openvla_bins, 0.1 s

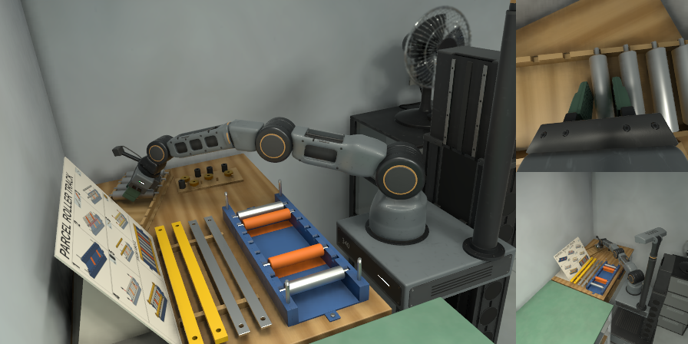R -383 59 1337, -60 65 46, 1 -57 82, 34. Base. Camera 616, -8 -91 -42

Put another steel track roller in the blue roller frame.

128 128 128 128 128 128 0 128 128 128
